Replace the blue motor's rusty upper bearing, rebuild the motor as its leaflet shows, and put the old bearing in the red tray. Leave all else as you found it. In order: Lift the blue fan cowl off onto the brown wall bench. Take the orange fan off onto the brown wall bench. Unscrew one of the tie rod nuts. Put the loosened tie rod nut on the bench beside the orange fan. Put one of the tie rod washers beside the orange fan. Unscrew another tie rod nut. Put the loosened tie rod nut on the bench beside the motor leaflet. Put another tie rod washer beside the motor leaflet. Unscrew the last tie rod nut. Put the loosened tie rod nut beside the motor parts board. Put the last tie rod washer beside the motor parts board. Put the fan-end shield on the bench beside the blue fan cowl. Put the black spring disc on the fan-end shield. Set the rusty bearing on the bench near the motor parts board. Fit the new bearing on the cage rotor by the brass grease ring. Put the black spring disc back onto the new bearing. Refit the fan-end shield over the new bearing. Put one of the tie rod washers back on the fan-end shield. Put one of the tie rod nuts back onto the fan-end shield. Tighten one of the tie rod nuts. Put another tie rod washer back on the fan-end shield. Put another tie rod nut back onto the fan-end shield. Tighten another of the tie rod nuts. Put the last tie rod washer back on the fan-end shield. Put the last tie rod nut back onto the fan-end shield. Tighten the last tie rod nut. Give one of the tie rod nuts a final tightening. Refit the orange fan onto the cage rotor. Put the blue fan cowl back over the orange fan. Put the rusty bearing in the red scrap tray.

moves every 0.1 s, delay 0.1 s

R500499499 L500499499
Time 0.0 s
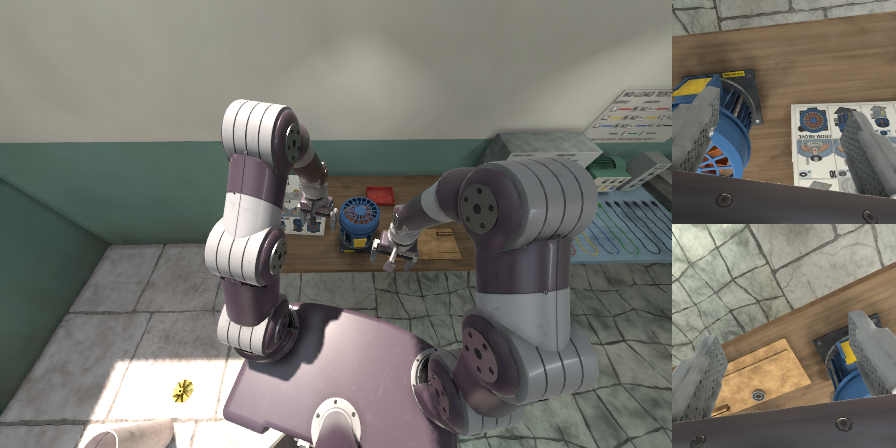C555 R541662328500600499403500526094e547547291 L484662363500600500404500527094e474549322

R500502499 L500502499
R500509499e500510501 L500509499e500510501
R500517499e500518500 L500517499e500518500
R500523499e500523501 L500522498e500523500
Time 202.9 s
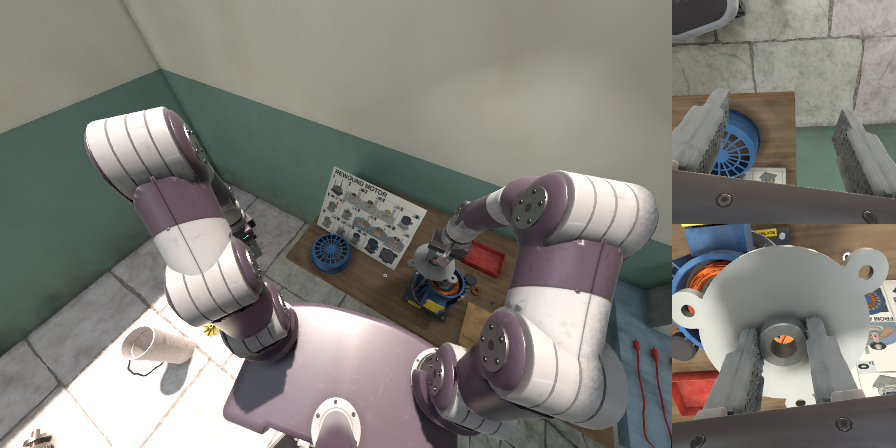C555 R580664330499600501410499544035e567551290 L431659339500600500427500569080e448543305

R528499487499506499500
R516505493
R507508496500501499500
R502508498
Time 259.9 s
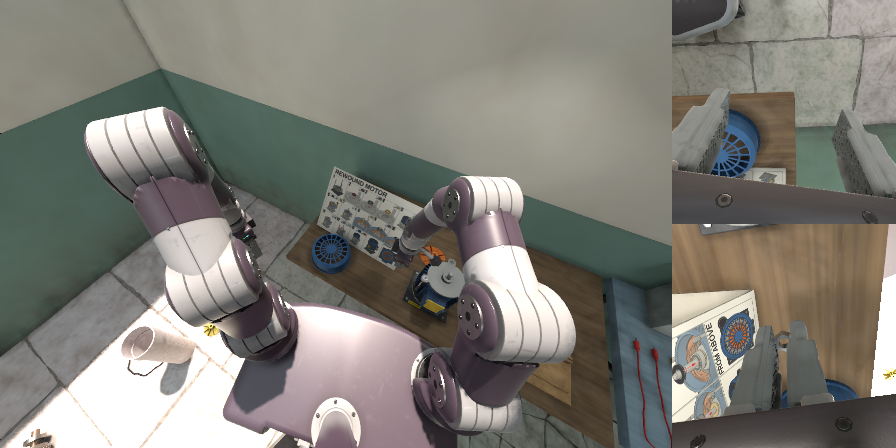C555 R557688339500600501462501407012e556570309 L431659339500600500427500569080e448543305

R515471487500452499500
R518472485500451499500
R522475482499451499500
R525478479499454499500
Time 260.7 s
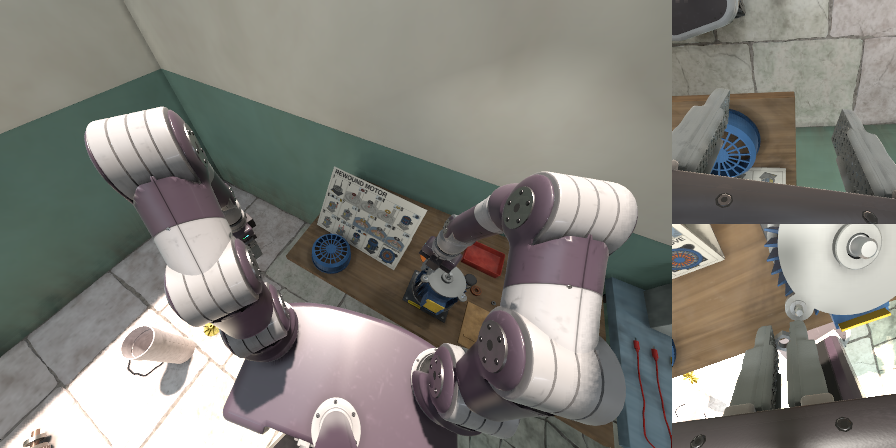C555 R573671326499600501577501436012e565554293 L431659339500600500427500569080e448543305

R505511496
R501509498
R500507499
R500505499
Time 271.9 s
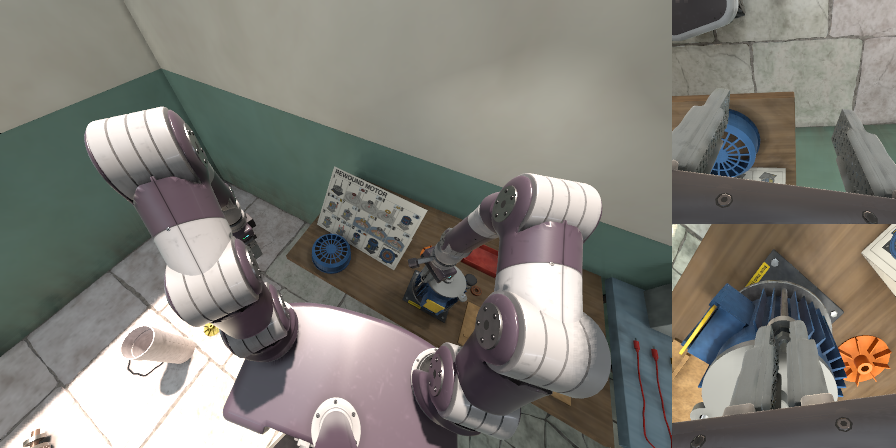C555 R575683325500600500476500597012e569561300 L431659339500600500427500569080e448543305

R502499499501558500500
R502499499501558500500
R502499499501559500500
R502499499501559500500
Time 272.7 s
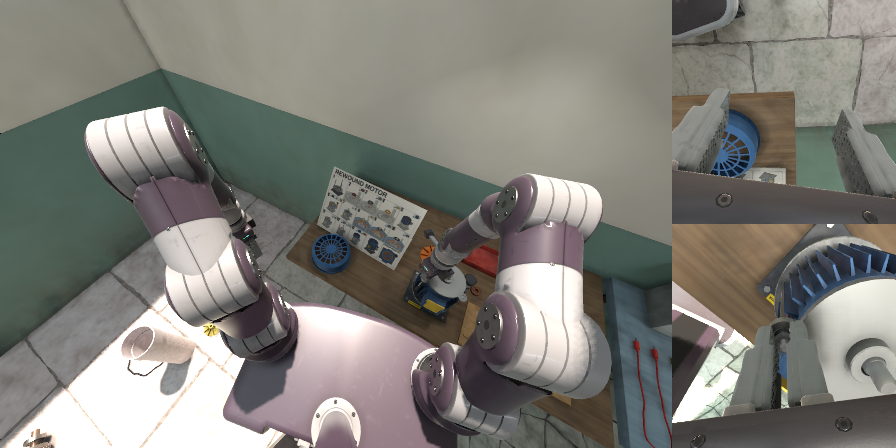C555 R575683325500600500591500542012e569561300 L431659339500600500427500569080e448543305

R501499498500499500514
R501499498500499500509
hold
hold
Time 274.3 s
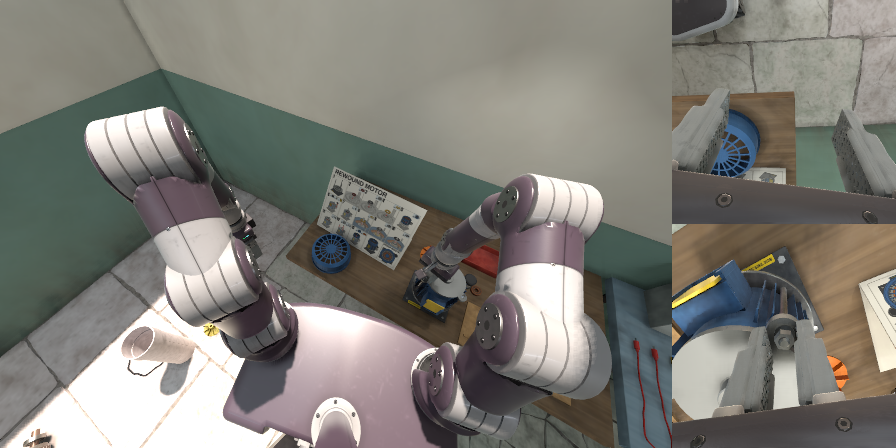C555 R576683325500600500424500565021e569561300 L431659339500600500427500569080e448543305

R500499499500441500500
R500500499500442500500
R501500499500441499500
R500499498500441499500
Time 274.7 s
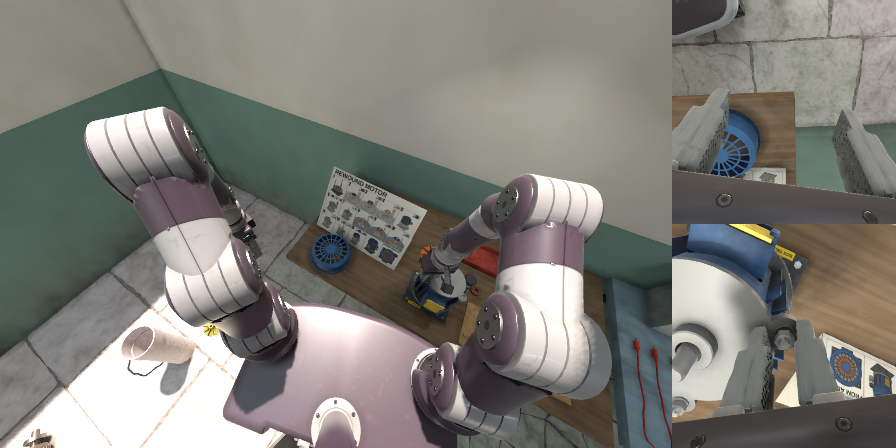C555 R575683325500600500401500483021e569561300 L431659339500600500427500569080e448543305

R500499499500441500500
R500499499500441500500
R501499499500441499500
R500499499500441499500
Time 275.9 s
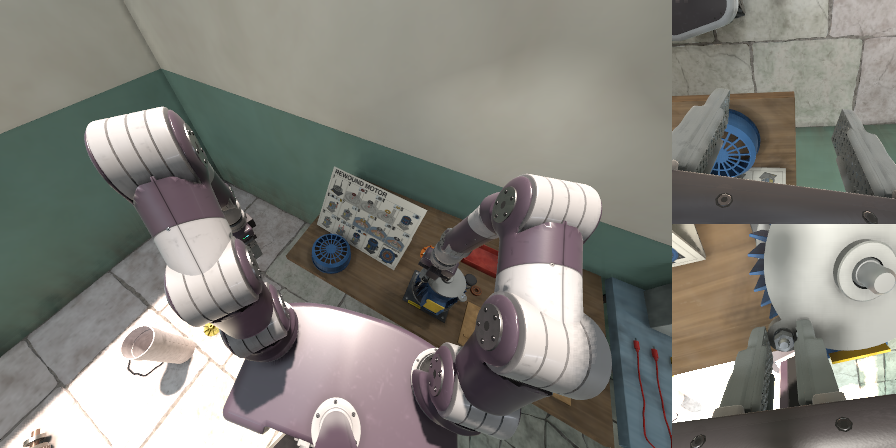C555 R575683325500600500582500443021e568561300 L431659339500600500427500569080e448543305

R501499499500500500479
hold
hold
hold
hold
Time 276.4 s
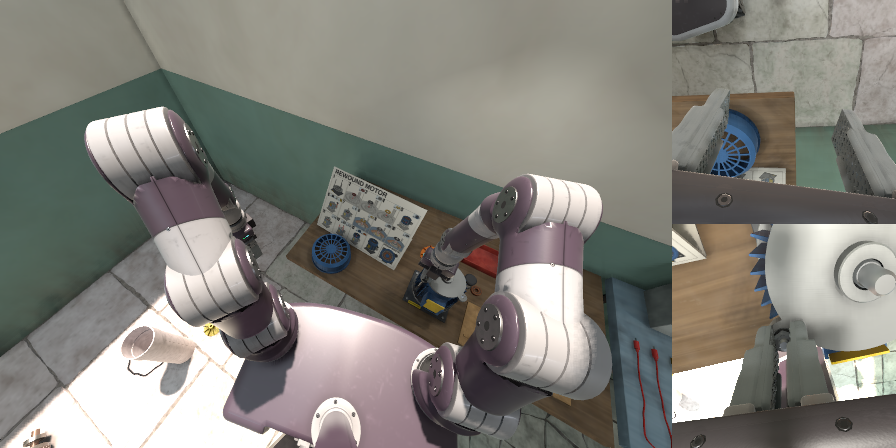C555 R576683325500600500582500443012e569561300 L431659339500600500427500569080e448543305

R500500499500515500500
R500500499500539501500
R500500499500554501500
R500500499500558500500
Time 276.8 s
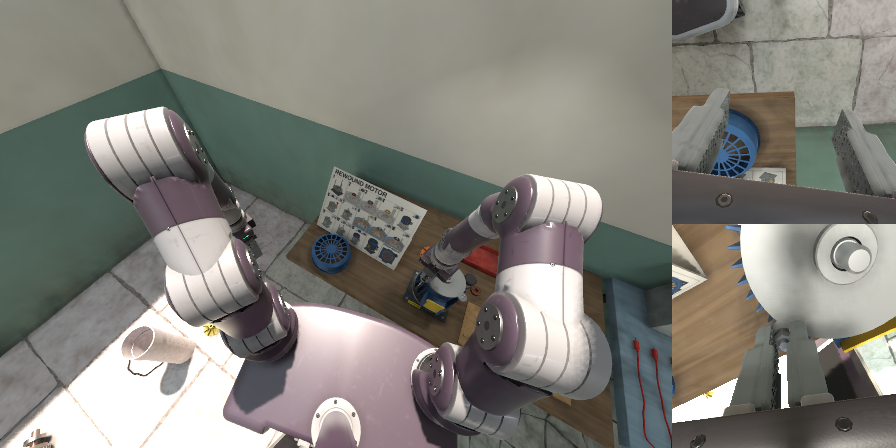C555 R575683325500600500556500417012e568561300 L431659339500600500427500569080e448543305

R500500499500558500500
R500500499501559500500
R500500499501559500500
R500500499500559501500
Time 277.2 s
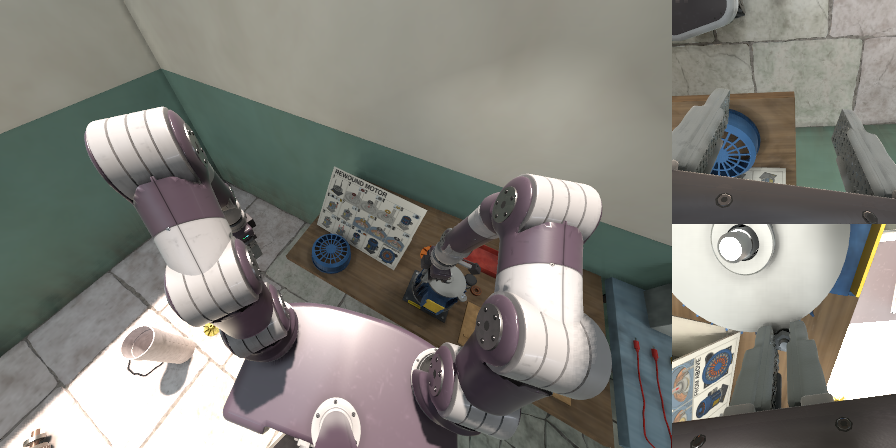C555 R576683325500600500473500404012e568561300 L431659339500600500427500569080e448543305

R500500499500559501500
R500500499501559500500
R500500499501559500500
R500500499501559501500
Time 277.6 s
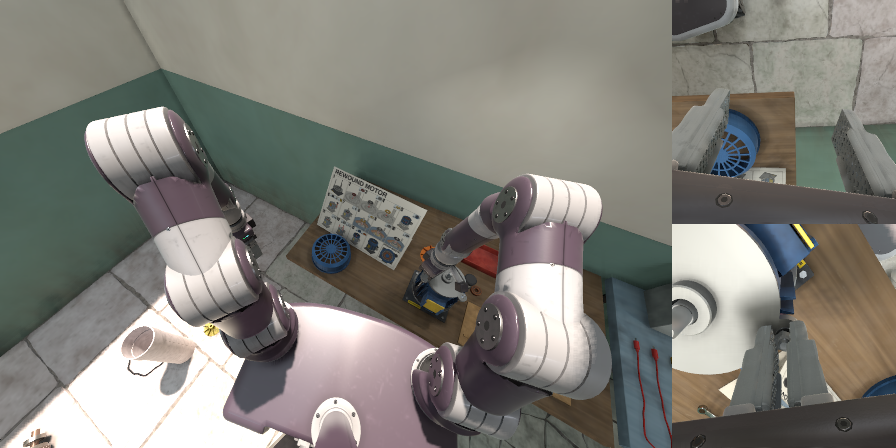C555 R576683325500600500409500459012e569561300 L431659339500600500427500569080e448543305

R501500500500559501500
R501500500500559501500
R501500500501558500500
R501500500501558500500
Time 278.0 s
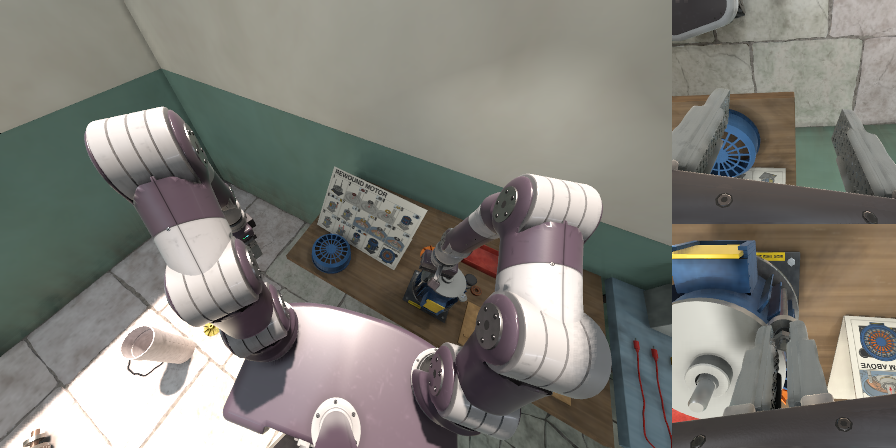C555 R576683325500600500410500544012e569561300 L431659339500600500427500569080e449543305

R501500499500559500500
R501500499500559500500
R501500499501559500500
R501500499501558500500
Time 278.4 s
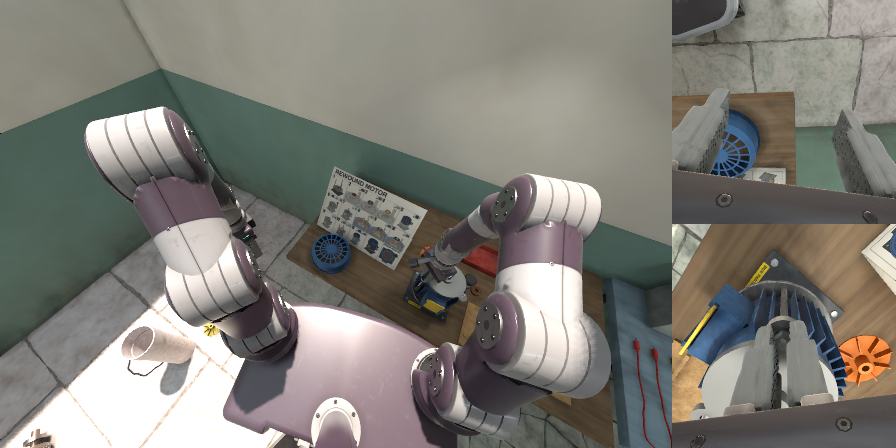C555 R575683325500600500476500597012e569561300 L431659339500600500427500569080e448543305

R501500499501559500500
R501500499501559500500
R501500499500558501500
R501500499500558501500
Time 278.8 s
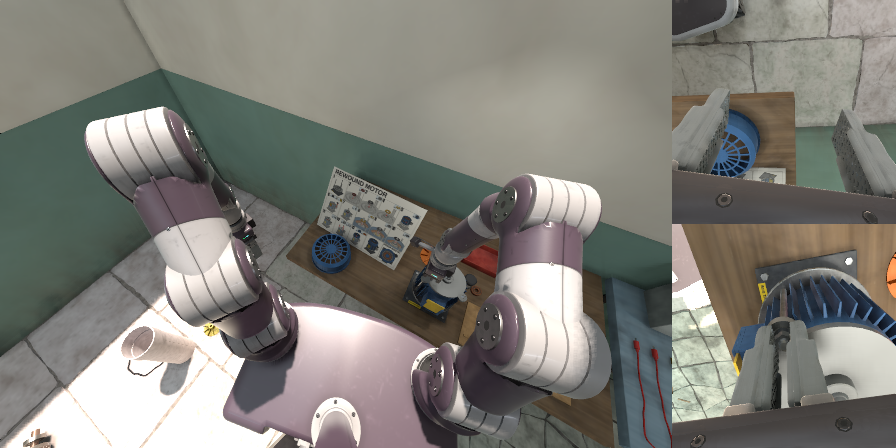C555 R576683325500600500559500581012e569561300 L431659339500600500427500569080e448543305

R501500499500543500500
R501500499500520500500
hold
hold
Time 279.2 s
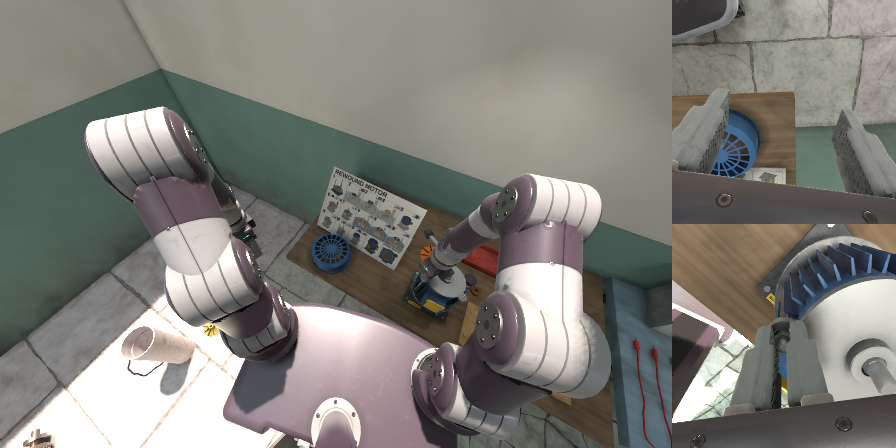C555 R576683325500600500591500542012e569561300 L431659339500600500427500569080e448543305

R501500498500500500515
R501500498500500500509
hold
hold
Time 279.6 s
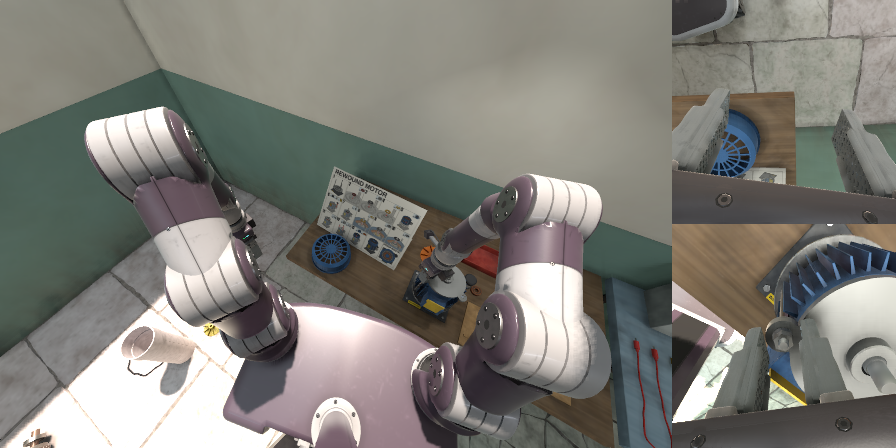C555 R576684325500600500591500542021e569561300 L431659339500600500427500569080e448543305

R500499499500494499500
R500499499500473499500
R500499499500452500500
R500499499500443500500
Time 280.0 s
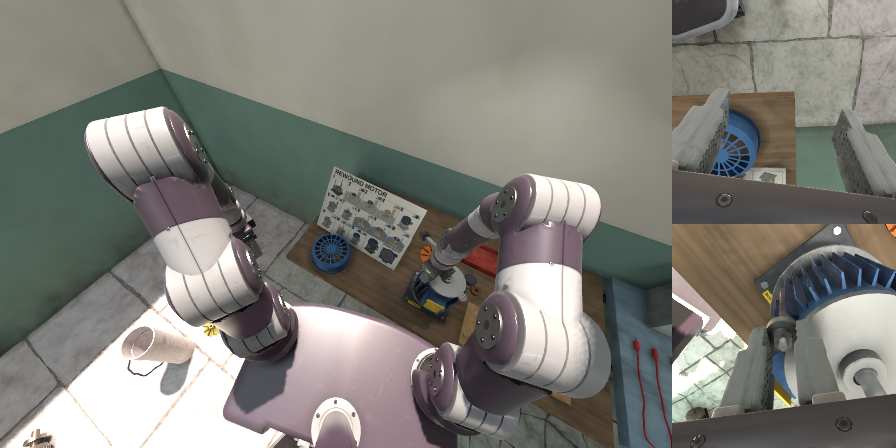C555 R576683325500600500576500565021e569561300 L431659339500600500427500569080e448543305

R500499499500441500500
R500500499500441500500
R500500498500441500500
R500499498500442500500
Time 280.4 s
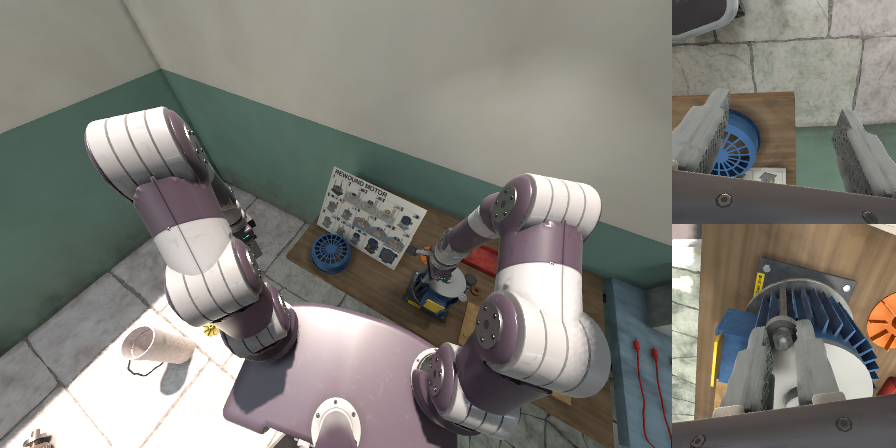C555 R575684325500600500500500600021e569561300 L431659339500600500427500569080e448543305

R500499499500442500500
R501499499500442500500
R501500499500441500500
R500500499500441499500
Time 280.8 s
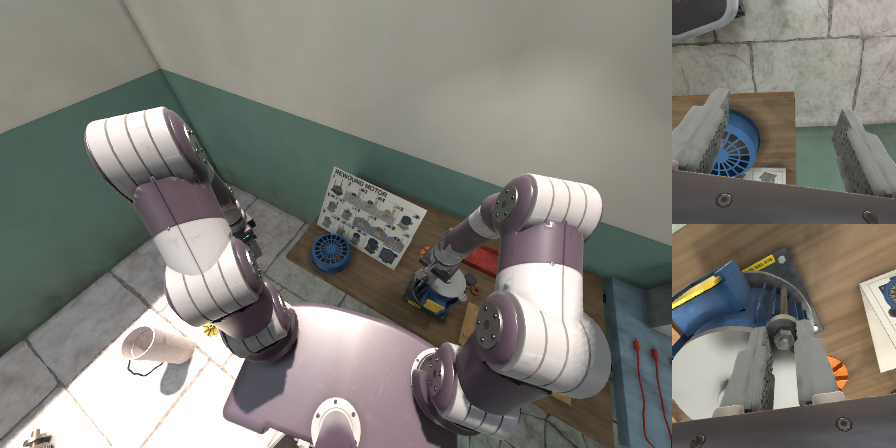C555 R576683325500600500423500564021e569561300 L431659339500600500427500569080e448543305

R500499499500441499500
R500499499500441500500
R500499499500441500500
R500499499500442499500
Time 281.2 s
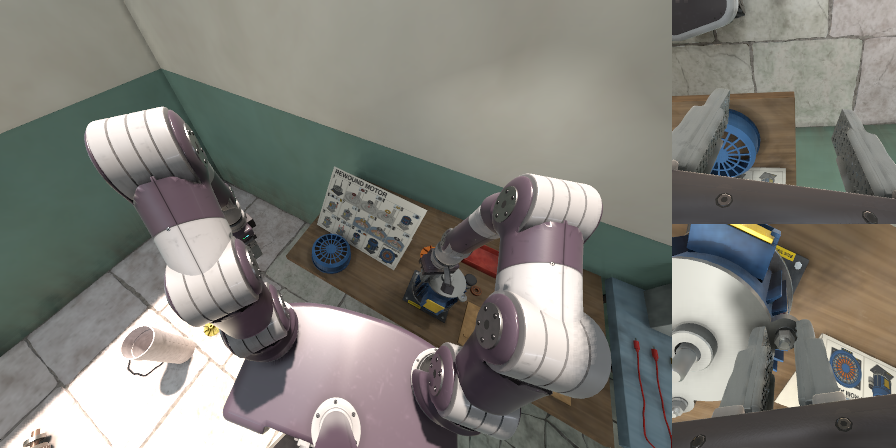C555 R576683325500600500402500483021e569561300 L431659339500600500427500569080e448543305

R500499499500441499500
R500500499500441500500
R501500499500441500500
R501499498500442499500
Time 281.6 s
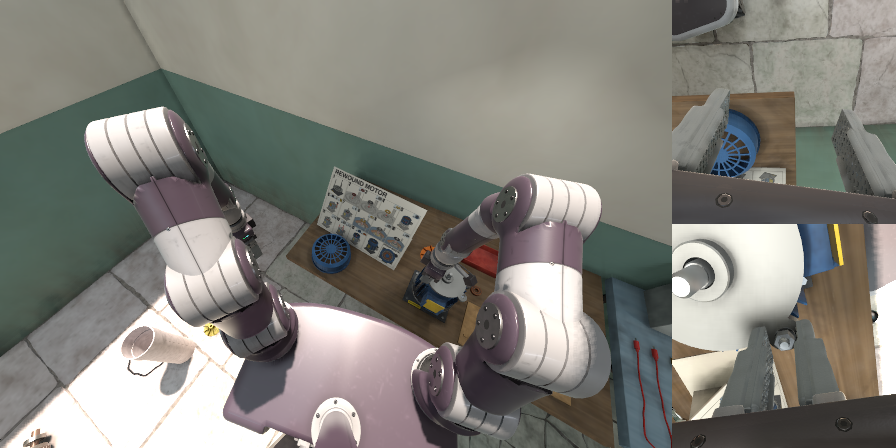C555 R575684325500600500450500413021e569561300 L431659339500600500427500569080e448543305

R500499498500442499500
R500499499500441500500
R500499499500442500500
R500500499500442500500
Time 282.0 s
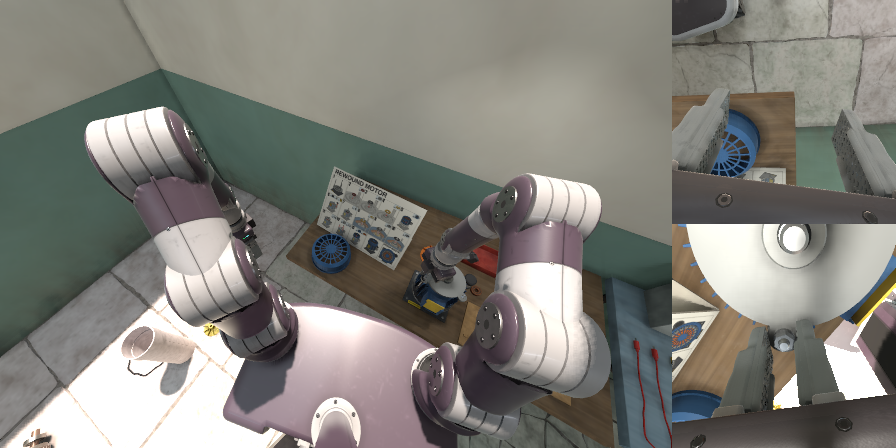C555 R576683325500600500535500406021e569561300 L431659339500600500427500569080e448543305

R500500499500447500500
R501499499501468500500
R501499499501489500500
hold
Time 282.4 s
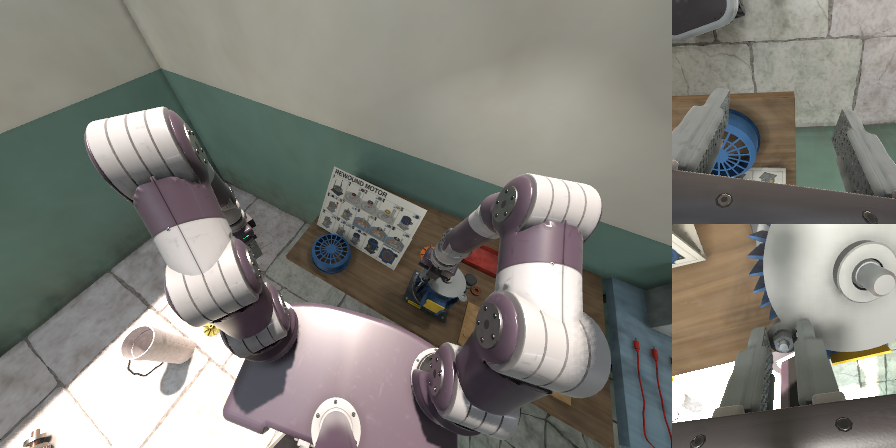C555 R576683325500600500582500443021e569561300 L431659339500600500427500569080e448543305

hold
R500499499500501500479
hold
R500499498500500500500
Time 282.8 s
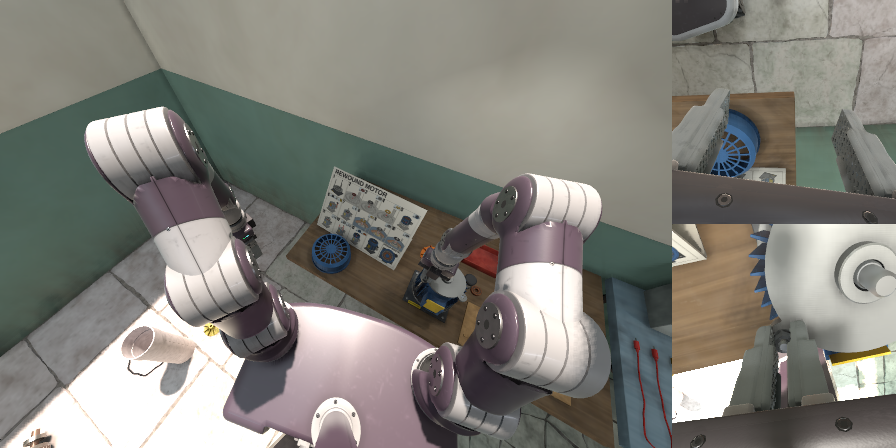C555 R576683325500600500582500443012e569561300 L431659339500600500427500569080e448543305

hold
R500499498500505500500
R500499498500527500500
R500499498500548500500
R500499498500557501500
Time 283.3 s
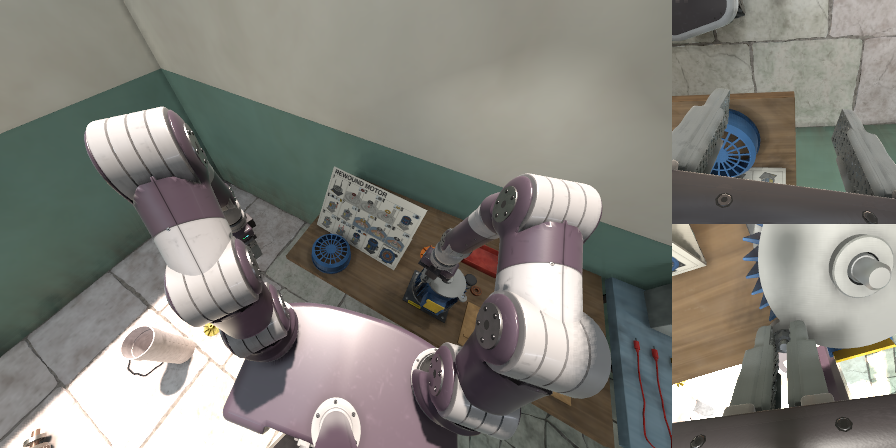C555 R576683325500600500571500430012e569561300 L431659339500600500427500569080e448543305

R500499498500558501500
R500499499500558501500
R500499499500558500500
R500499499500559500500
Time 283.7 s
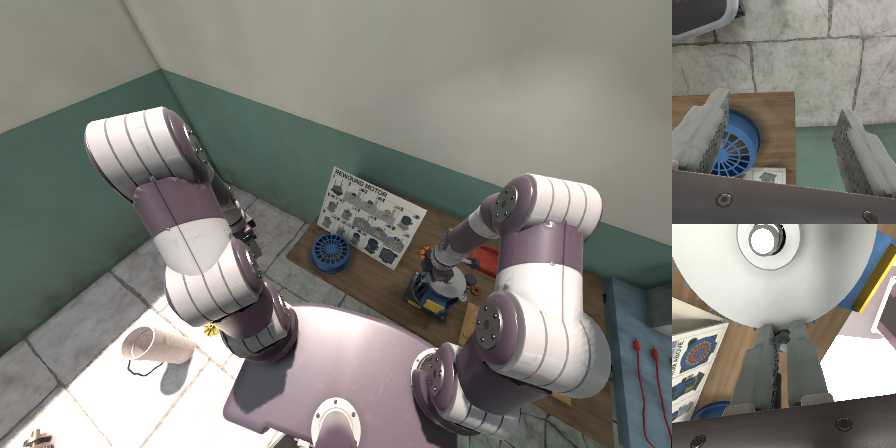C555 R576684324500600500494500400012e569561300 L431659339500600500427500569080e448543305

R500499499500559501500
R500499499500559501500
R500499500500559501500
R500499500500559500500
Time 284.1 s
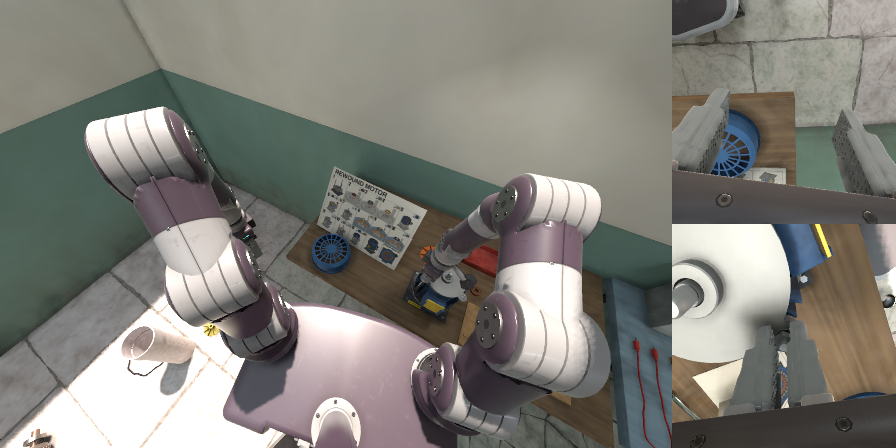C555 R576684324500600500420500440012e569561300 L431659339500600500427500569080e448543305

R500499500501559500500
R501499500501558501500
R501499500501559501500
R501499500501559500500
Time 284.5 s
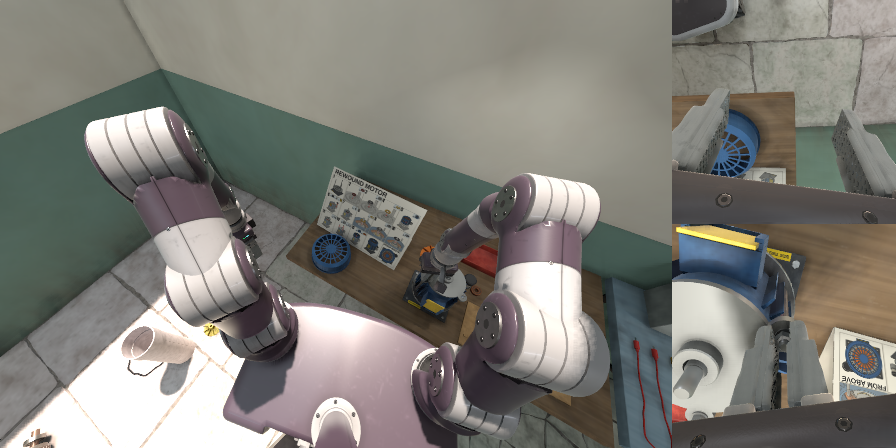C555 R576684324500600500403500523012e569561301 L431659339500600500427500569080e448543305

R501499500501559500500
R501499500501558501500
R501499500501559501500
R502500499501559500500
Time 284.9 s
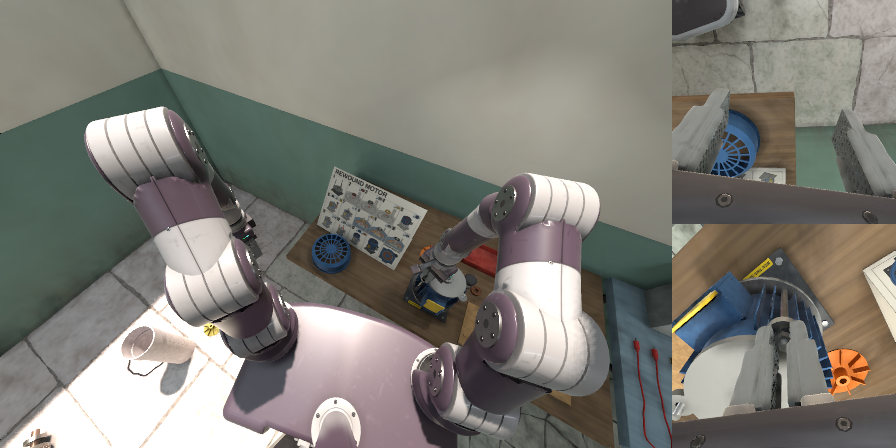C555 R575684325500600500455500589012e569561301 L431659339500600500427500569080e448543305

R502500499501559500500
R502500499501558500500
R502500499501558500500
R502500499501559500500
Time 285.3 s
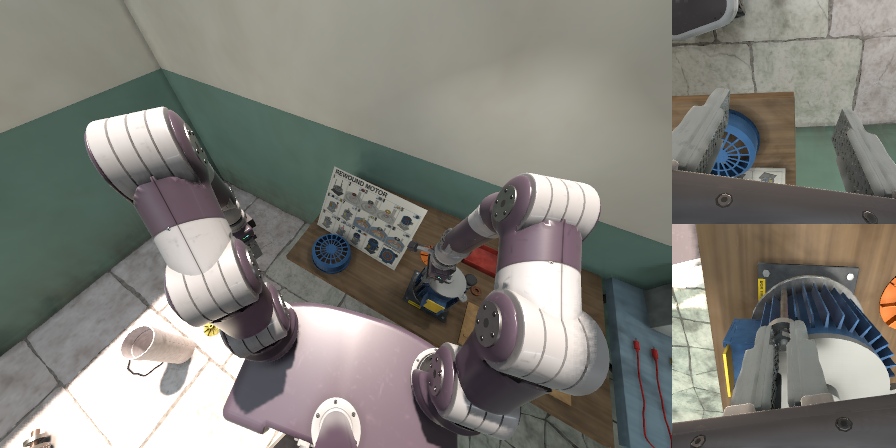C555 R576684325500600500540500592012e569562301 L431659339500600500427500569080e449543305

R501500499500553500500
R501500498500532500500
hold
R501499498500502500500
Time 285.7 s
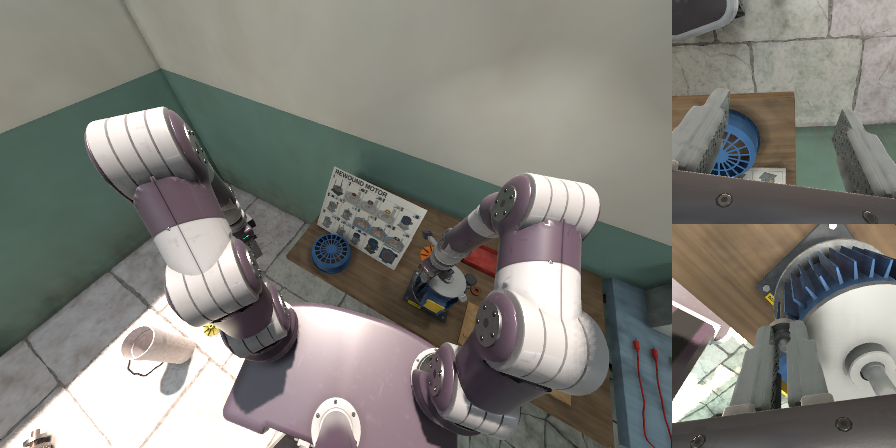C555 R575684325500600500590500544012e569562301 L431659339500600500427500569080e448543305

hold
hold
R501499498500499500515
R501499498500499500509
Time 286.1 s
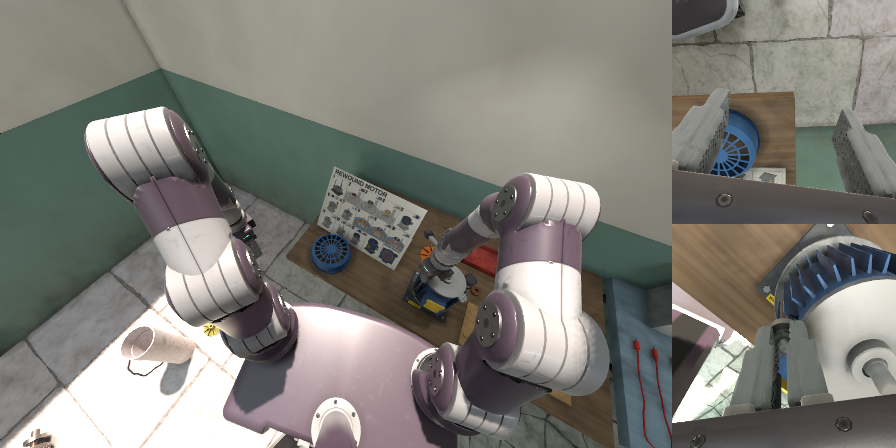C555 R575684325500600500591500542012e569561301 L431659339500600500427500569080e448543305

hold
hold
R500500499500495500500
R500500499500474500500
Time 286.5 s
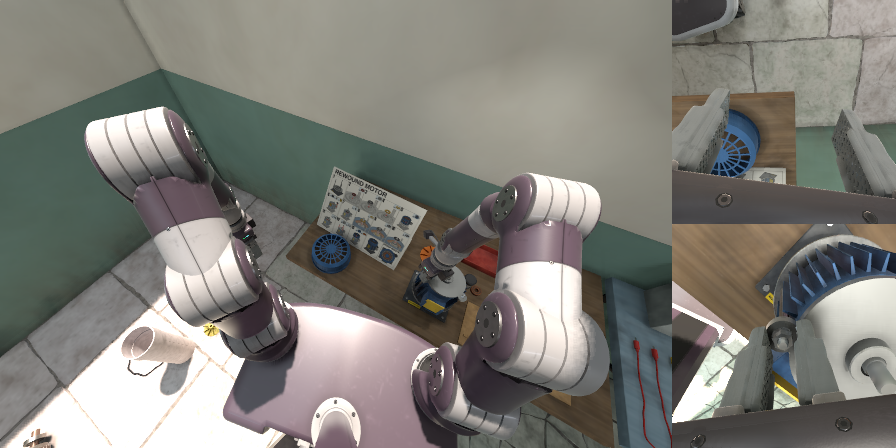C555 R575684325500600500590500543021e569561301 L431659339500600500427500569080e448543305

R500500499501452500500
R500500499501443500500
R500499499500441499500
R500499499500441499500
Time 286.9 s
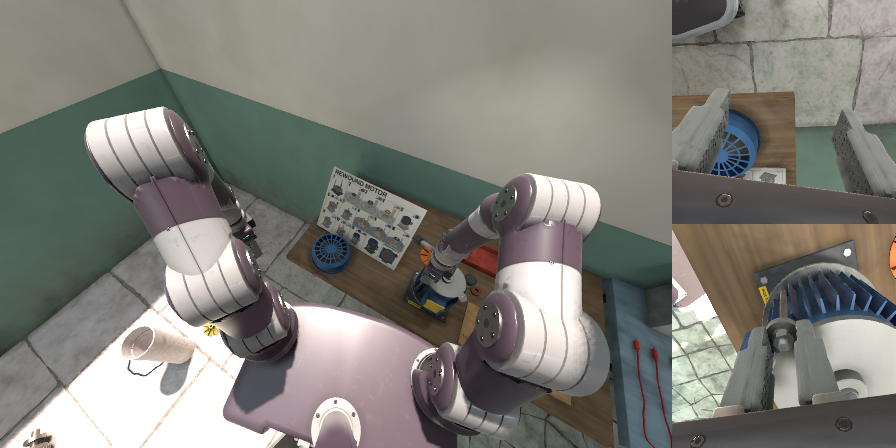C555 R575684325500600500552500585021e569562301 L431659339500600500427500569080e448543305

R500499499500441500500
R501500498500441500500
R501500499500442500500
R500499499500441499500
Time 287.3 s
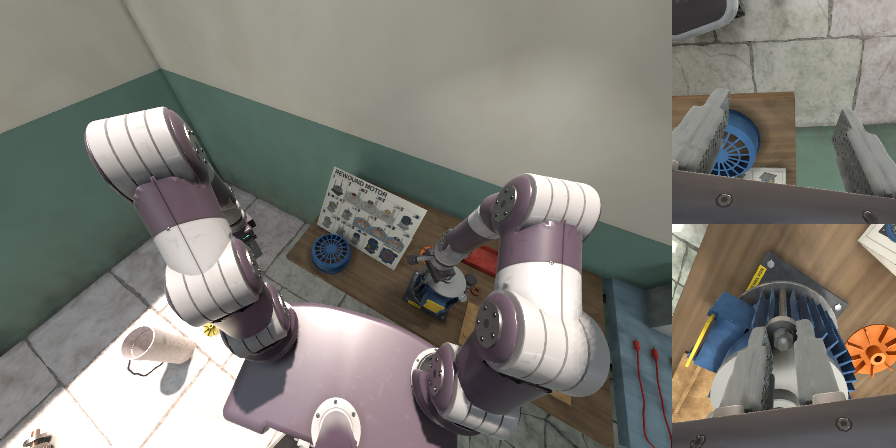C555 R576684325500600501468499595021e569562301 L431659339500600500427500569080e448543305

R500499499500441499500
R500499498499442500500
R500499499499442500500
R500500499500441500500
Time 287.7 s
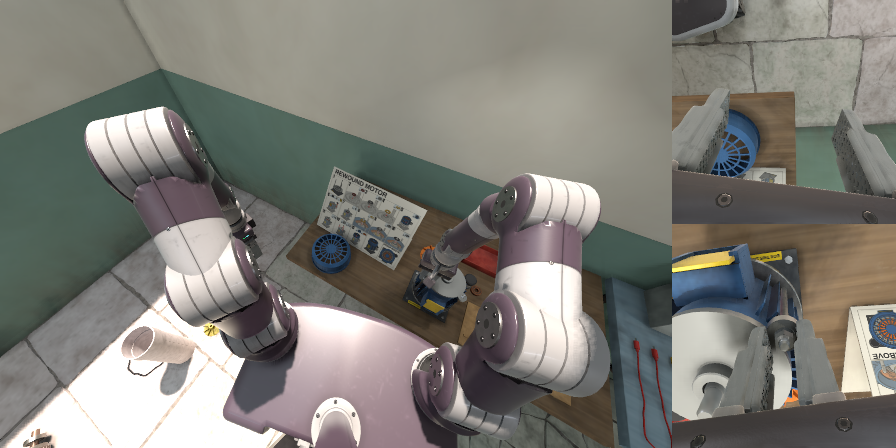C555 R576684325500600500407500536021e569562301 L431659339500600500427500569080e448543305

R500500499500441500500
R501499498500442499500
R500499499501441499500
R500499499500441500500
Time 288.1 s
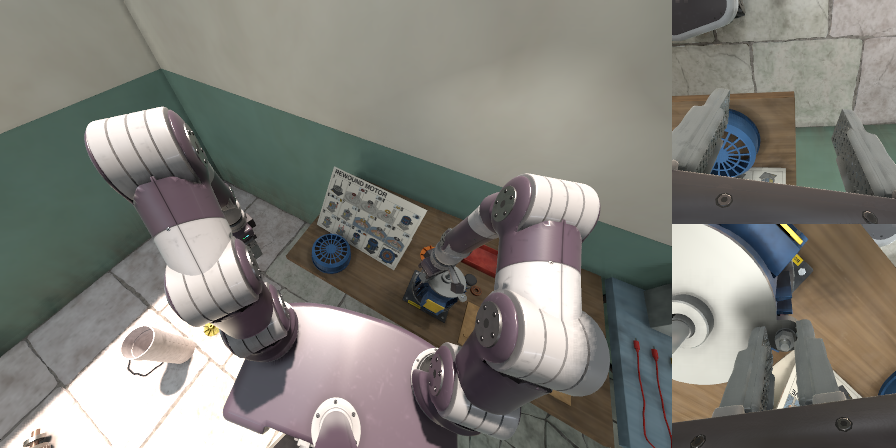C555 R576684325500600500412500452021e569562301 L431659339500600500427500569080e448543305

R500499499500441500500
R501499499500441500500
R500500498500442499500
R500500498500442499500
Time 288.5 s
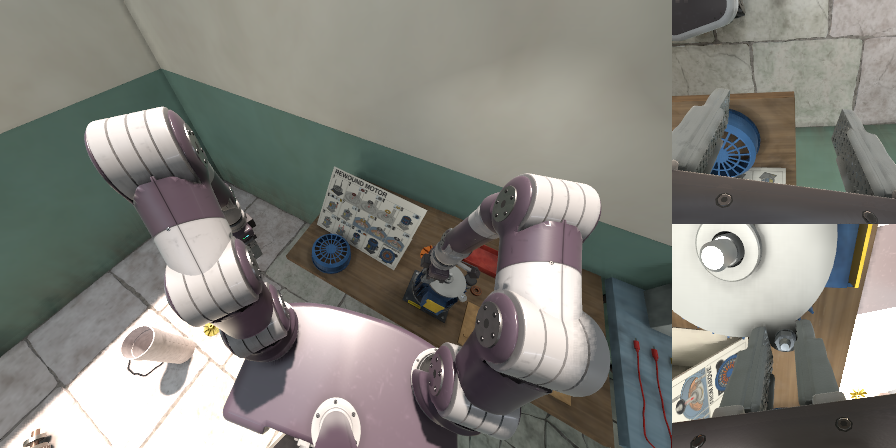C555 R576684325500600500481500402021e569562301 L431659339500600500427500569080e448543305

R500499499500441500500
R500499499500442500500
R500499499501447500500
R500499499501468500500
